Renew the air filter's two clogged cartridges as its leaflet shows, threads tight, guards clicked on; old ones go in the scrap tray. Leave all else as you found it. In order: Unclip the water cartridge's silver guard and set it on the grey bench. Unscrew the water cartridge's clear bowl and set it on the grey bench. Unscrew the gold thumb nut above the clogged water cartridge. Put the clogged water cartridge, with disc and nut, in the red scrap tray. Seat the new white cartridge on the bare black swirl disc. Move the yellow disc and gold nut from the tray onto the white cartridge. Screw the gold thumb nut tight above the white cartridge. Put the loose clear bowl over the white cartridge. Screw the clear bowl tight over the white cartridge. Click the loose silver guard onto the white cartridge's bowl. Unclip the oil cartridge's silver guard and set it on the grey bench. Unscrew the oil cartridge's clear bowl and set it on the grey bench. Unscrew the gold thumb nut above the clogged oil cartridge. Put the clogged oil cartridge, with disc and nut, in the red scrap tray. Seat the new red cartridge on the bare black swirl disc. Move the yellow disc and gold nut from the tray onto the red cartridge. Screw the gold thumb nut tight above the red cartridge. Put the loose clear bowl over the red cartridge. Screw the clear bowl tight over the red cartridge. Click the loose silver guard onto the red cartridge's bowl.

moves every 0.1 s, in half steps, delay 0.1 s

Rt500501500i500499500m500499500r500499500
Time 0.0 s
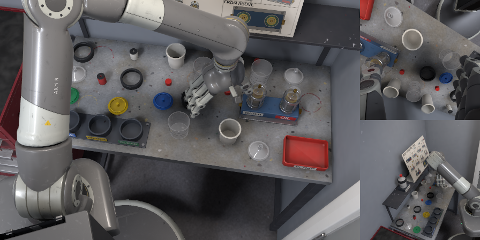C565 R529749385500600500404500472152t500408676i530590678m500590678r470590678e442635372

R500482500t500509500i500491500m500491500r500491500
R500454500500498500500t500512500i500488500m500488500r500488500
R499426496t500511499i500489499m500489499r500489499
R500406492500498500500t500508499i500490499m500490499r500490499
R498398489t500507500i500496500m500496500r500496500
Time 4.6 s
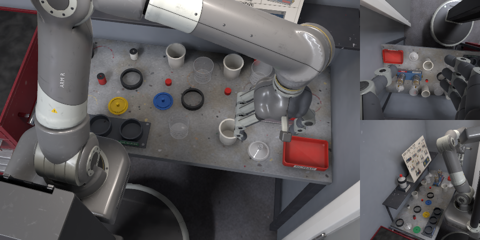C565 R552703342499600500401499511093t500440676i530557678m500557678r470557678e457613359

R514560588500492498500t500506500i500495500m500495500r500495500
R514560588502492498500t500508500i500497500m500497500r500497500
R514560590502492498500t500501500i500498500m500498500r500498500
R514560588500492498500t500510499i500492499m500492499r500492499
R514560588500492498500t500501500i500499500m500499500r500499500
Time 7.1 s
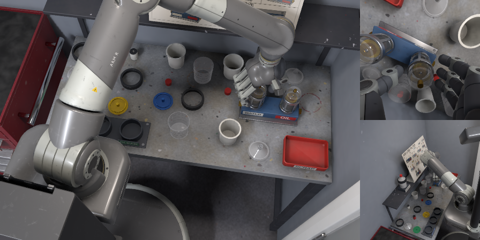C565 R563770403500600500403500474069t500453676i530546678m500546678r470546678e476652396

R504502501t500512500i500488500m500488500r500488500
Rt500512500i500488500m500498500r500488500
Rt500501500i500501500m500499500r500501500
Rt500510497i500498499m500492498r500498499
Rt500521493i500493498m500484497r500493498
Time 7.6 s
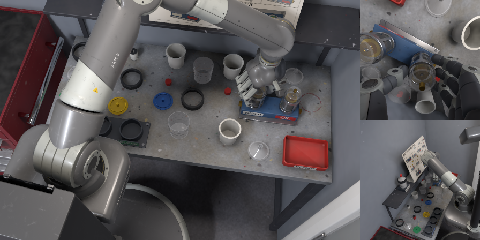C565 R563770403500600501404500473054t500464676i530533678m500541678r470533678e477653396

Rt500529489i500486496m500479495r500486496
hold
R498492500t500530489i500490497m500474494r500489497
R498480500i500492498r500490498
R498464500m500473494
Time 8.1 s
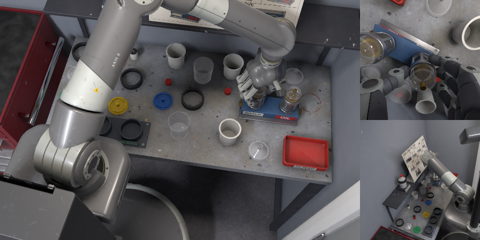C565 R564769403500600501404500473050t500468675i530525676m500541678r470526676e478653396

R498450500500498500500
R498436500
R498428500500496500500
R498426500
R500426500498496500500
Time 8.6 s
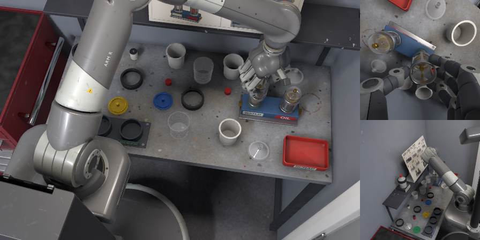C565 R563753403501600501405501470050t500468675i530525676m500541678r470526677e474645393

R496430501498496502500
R487440502500496502500
R465462504500496500500
R434490506500496500500
R415520508500496500500
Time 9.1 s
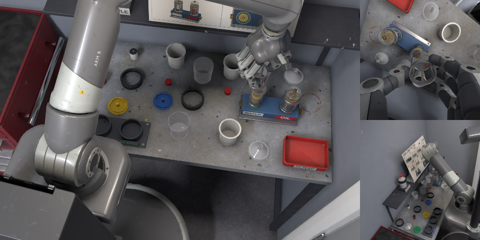C565 R558739403501600501406501467050t500468675i530525676m500541678r470526677e467637388

R417548509500496500500e451484501
R434572506498496502500e470500509
R448588505498496502500
R463596503500496502500
R473596501500496500500
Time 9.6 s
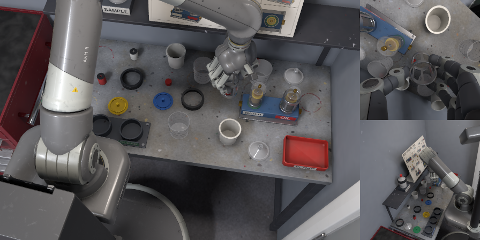C565 R539756405500600500407500463050t500468675i530525676m500541678r470526677e456634390

R486588499500496500500
R494570501500496500500
R498544502
R500516500
hold
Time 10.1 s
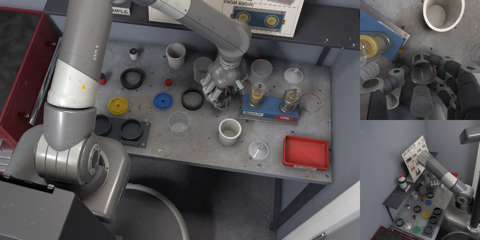C565 R536775405500600500408500460050t500468675i530525676m500541678r470526677e460644397

R500498500t500528490i500491498m500472493r500490497
hold
R500506500
R502518500501500504500
R504522501
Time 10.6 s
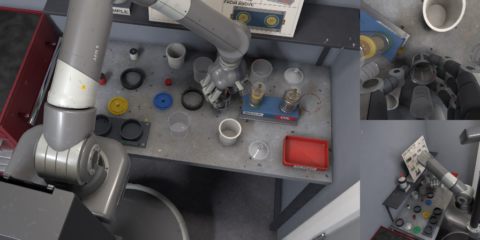C565 R536776405500600500408500460050t500468675i530525676m500541678r470526677e460644397

R504518501500500502500
R498512500t500514496i500495499m500486498r500495499
R493506497t500501500i500499500m500499500r500499500
R494500497t500499500i500501500m500501500r500501500
Rt500498500i500503500m500503500r500503500
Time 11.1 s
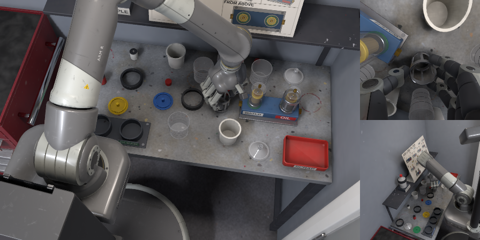C565 R536780405498600500408498460053t500466675i530526677m500542679r470527677e463647398

Rt500497500i500504500m500504500r500504500
Rt500492500i500513501m500507500r500513501
Rt500487501i500520501m500509500r500519501
Ri500515501m500505500r500515501
Rm500500499r500507500
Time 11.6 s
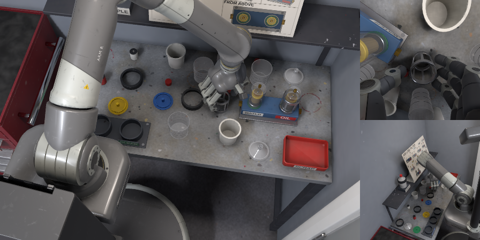C565 R536780405498600500408498460070t500457676i530541678m500551679r470542678e462646398

Rt500497500m500496499
R500488500m500494500
R500464500m500496500
R500442500500506500500t500505500i500495500m500495500r500495500
R502430498500520500500m500495500
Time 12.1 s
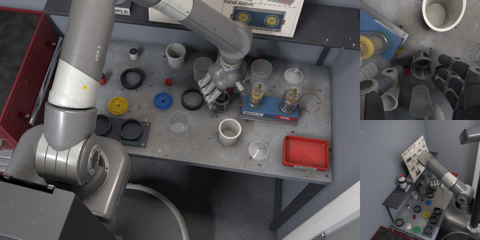C565 R536775405498600500408498461070t500453676i530545678m500546678r470545678e461644397

R511426498500530502500t500504500m500495500
R521428498500534502500t500507499i500497500m500496500r500497500
R533434496498534500500t500501500i500499500m500498500r500499500
R543440496498532500500
R556452494500532502500
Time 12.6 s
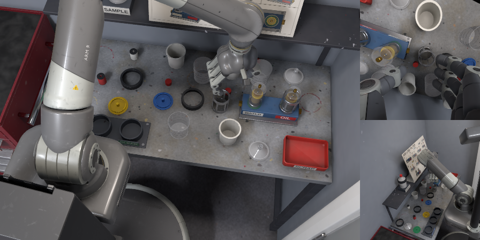C565 R541755405499600501401499489058t500459676i530540678m500541678r470540678e456638394

R567466492500534502500e532540524
R571486493500534500500e533564541
R568506496500532500500e540570536
R556526494500532500500e538578536
R540544493500532498500e523586541
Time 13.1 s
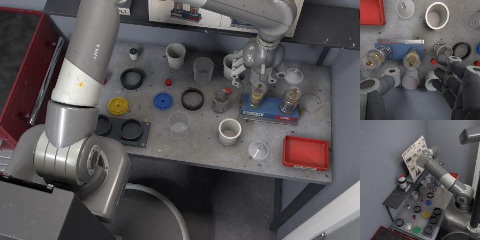C565 R559750403498600501402498521059t500458676i530540678m500541678r470540678e465650400

R521558498500524498500e511580537
R504568501e508560524
R500562498
R500546498
R500528500
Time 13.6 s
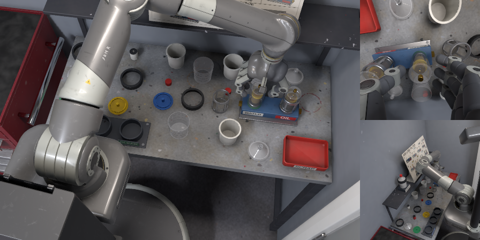C565 R563766402498600501406498534059t500458676i530540678m500541678r470540678e469668408

hold
hold
hold
hold
R498500500t500504500i500496500m500496500r500496500
Rt500512500i500488500m500488500r500488500
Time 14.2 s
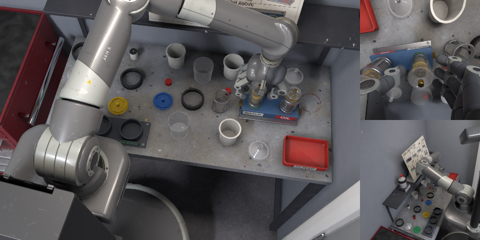C565 R563768403498600501406498534059t500458676i530540678m500541678r470540678e470670408

R500498500t500512500m500488500r500488500
R504498499t500512500i500489500m500488500r500489500
Rt500505498i500500499m500498499r500499499
Rt500512495i500498498m500492497r500498498
R500500500498502500500t500520492i500494497m500486495r500494497
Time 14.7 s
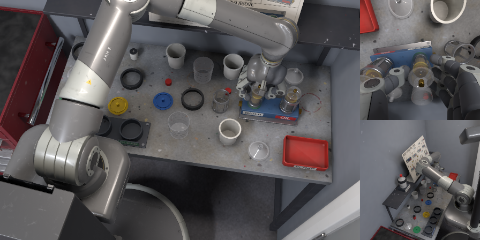C565 R563768402498600501406498534044t500467677i530528678m500534679r470527678e470670408

hold
R498498500500500500500t500520494i500492499m500482496r500492499
R498498502t500520494m500481496
R498498502500492500500m500479496
R498498502500456500500t500521493i500497500m500478495r500496499
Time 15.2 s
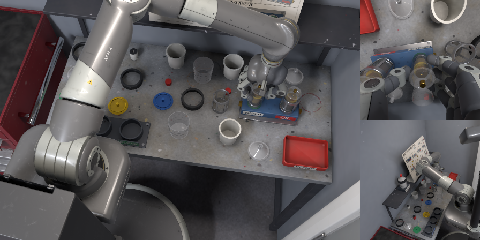C565 R563768402498600501406498534042t500470675i530520675m500536678r470521676e470671408

R497498504500416500500
R497498504500398500500
R495498503500394498500
R493498503500392498500
R493498503500392500500
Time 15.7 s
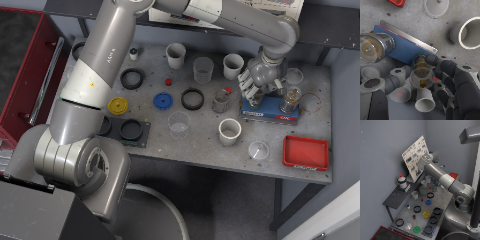C565 R564768403498600499407498463042t500470675i530518675m500535678r470520676e473662403

R494498501500394500500
R492498500500394500500
R492498499500394500500
R492498499500394500500
R493498497502394500500
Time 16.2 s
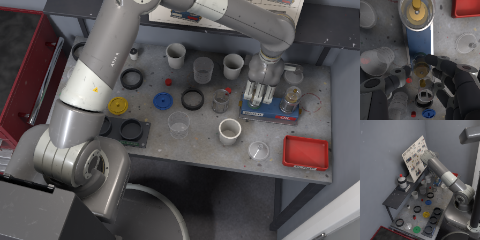C565 R563768404500600498482498402042t500470675i530517675m500535678r470520676e477651395

R493498497502394502500
R493498495500394500500
R493498493500394500500
R495498493500394502500
R497498493500394502500
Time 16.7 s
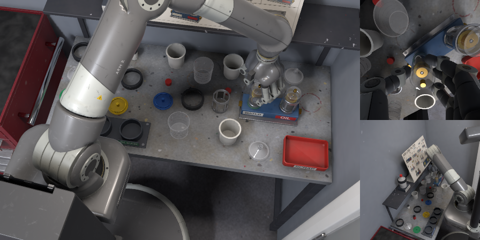C565 R562768404502600498574498433042t500471675i530518675m500536679r470520676e482642385

R498498491502394500500
R500498492502394500500
R501498492500394502500
R501498494500394502500
R503498494500394500500
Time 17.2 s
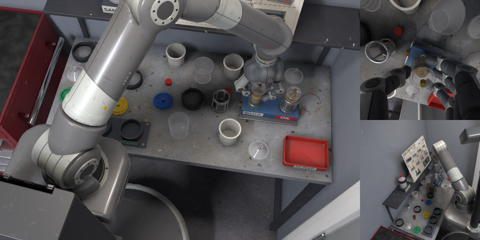C565 R561768403502600501596498527042t500471675i530518675m500536679r470520676e489637374

R503498494500394500500
R503498496500396502500
R504498499500394502500t500519494m500476494r500496499
R504498499500394500500
R504498501498396500500
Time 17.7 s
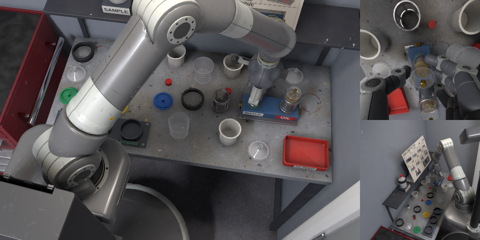C565 R562768402501600502528498596042t500471675i530518675m500536679r470520676e496635363

R504498501498396500500
R502498502500396500500
R502500502500396500500
R501500504500396500500
R499498504500396500500
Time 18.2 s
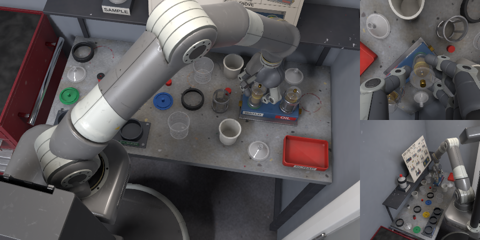C565 R563768402499600502434498575042t500471676i530518675m500536679r470520676e503636354

R499498504500396500500
R497500504498396500500
R495500503500402500500t500515495m500483496r500498499
R493498503500440500500t500505499m500494499r500499500
R492498500500480500500t500499500i500501500m500501500r500501500
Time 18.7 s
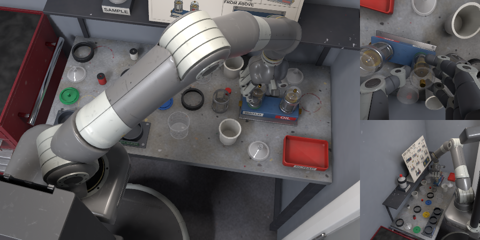C565 R564768403498600500401498486042t500470676i530518675m500536679r470519676e508639348

Rt500498500i500503500m500502500r500503500
R494500499t500498499i500504500m500504500r500504500
Rt500498499i500505500m500505500r500505500
Rt500492500i500516502m500508500r500515502
Rt500491500i500516503m500504500r500514502
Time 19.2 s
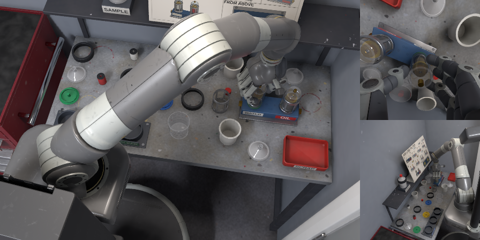C565 R563768403498600500403498477050t500465676i530521675m500539679r470523676e508639347

Ri500513502m500500499r500512501
Rt500498500i500507501m500496500r500506501
Rm500496499
Rm500498500
R500500500500508500500
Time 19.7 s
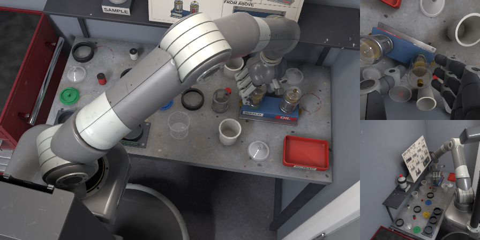C565 R563768403498600500403498478059t500458676i530538678m500540678r470538678e508639347

R500500500500544500500
R500500500500584500500
R498500500500602500500
R498500498500604500500
R498500498500604500500
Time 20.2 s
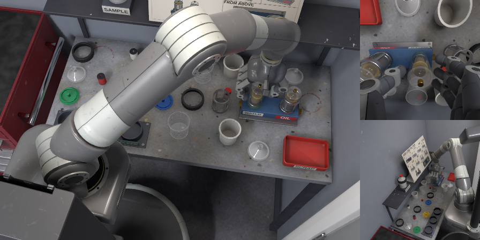C565 R563768403498600501405498531058t500458676i530538678m500540678r470539678e506637351

R498498500500604500500
R500498500500604500500
R500500500500604500500
R498500500500604500500
R498500500500604500500e472498540
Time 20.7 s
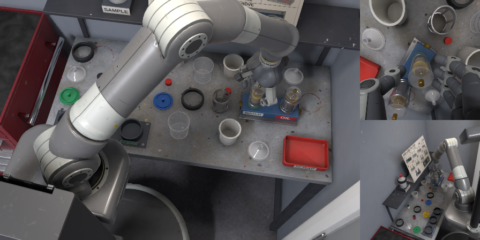C565 R563768402500600502476498597058t500458676i530538678m500539678r470539678e500635358

R498500500500604500500
R498500502500604500500
R498500500500604500500
R500500500500604500500
R500500502500604500500
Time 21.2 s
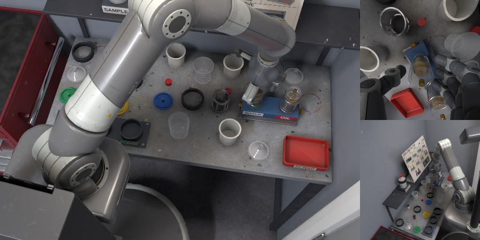C565 R562768402501600502569498572058t500458676i530538678m500539678r470539678e493635368

R500500502500604500500
R500500502500604500500
R500498502500604500500
R500500500500604500500
R500500500500604500500
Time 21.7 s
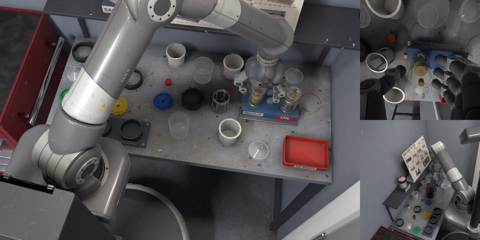C565 R562768403502600500598498480058t500458676i530538678m500540678r470539678e486639379

R500500500500604500500
R500500502500602500500
R500502502500602500500
R502500500500604500500
R502500498500604500500
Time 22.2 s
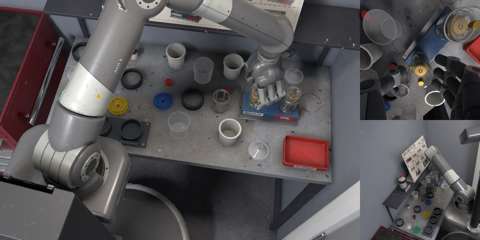C565 R562768403501600499536499407058t500458676i530538678m500540678r470539678e480645389

R500500500500604500500
R500502500500604500500
R500502500500604500500
R500500498500604500500
R500500498500604500500
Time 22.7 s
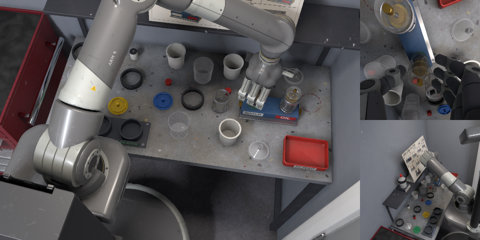C565 R562768403499600499439499420058t500458676i530538678m500539678r470539678e475655399

R500500498500602502500
R500500498500602502500t500504500i500496500m500496500r500495500
R500502498500604500500t500512500i500488500m500488500r500488500
R500502500500598500500t500512500m500488500
R502500500500560500500t500503500i500499500m500498500r500499500
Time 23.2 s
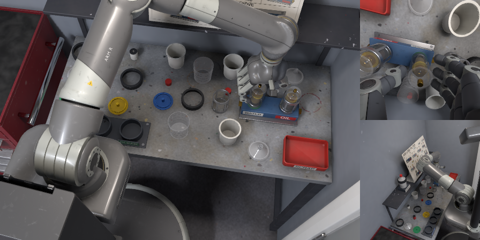C565 R563768402498600500400498508050t500462676i530534678m500535678r470534678e470666406

R504500499t500505498i500501499m500498498r500500499
Rt500509497i500499499m500495498r500499499
Rt500510497m500492498r500496499
Rt500510497i500495499m500490498r500495499
Rm500489498r500496499
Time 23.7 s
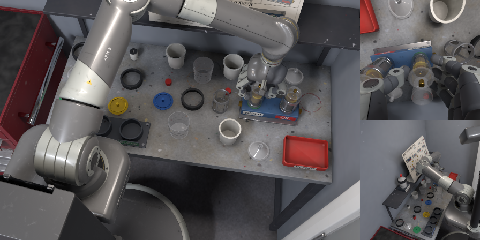C565 R563768402498600501406498534044t500468675i530529677m500535678r470528677e470670408

R500498500500494500500i500497500
R500498500500456500500r500498500
R500498502500416500500m500488498
R500498502500398500500t500510498i500499500
R497498504500394498500
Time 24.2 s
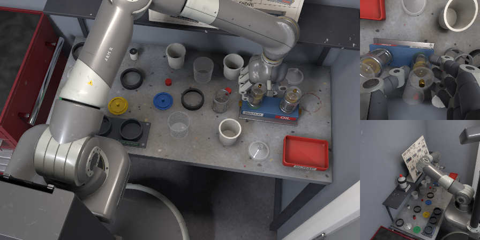C565 R563768403498600500400498502043t500468675i530525677m500534678r470524677e472665405

R497498504500396498500
R497498504500396500500
R495498503500396500500
R496498501500396500500
R494500501500396500500
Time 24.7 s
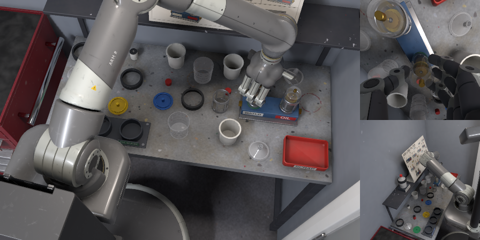C565 R563768403499600498446498416043t500468676i530525677m500534678r470524677e476654398

R494500501500396500500
R494498499500396500500i500498500m500487498r500499500
R494500497500396500500
R494500497500396500500
R494498497500396502500
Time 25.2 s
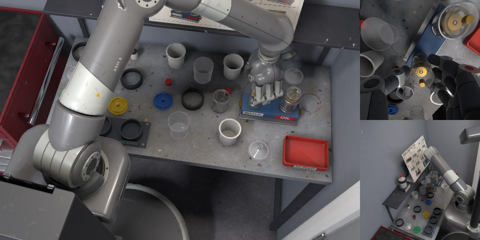C565 R562768404501600498542498409043t500468676i530523677m500535679r470523677e480645389

R495500495500396502500
R495500495502396502500t500510498m500485497r500499500
R497500493502396502500
R497500493500396502500
R497500493500396500500
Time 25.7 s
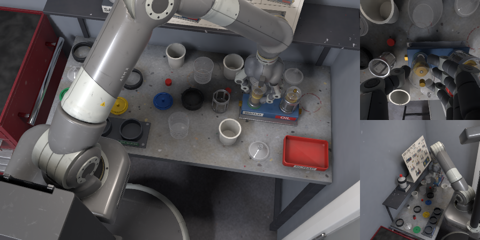C565 R562767403502600500599498487043t500469676i530523677m500535679r470522677e486638378

R499500494500396500500
R501500494500396502500
R501500494500396502500
R501500496500396502500
R503500496500396502500
